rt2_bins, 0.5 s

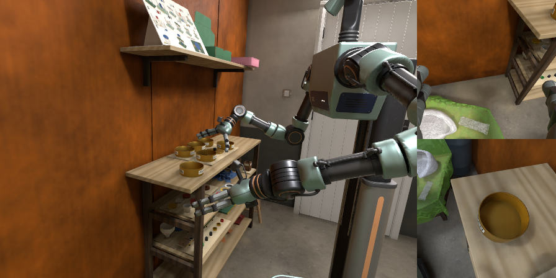R 572 -145 155, 53 53 -66, 79 -58 18, 126, tips 0 -101 127, 12 100 131, -12 100 131. L 479 377 123, 73 -43 -53, -52 -85 -3, 126, tips 0 75 145, 12 -74 147, -12 -74 147. Base. Camera 412 1005 449, 14 -96 -22, -99 -15 4

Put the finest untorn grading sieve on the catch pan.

0 134 116 131 126 129 116 0 128 138 136 128 117 135 128 117 135 128 128 128 128 128 128 0 128 128 128 128 128 128 128 128 128 128 128 128
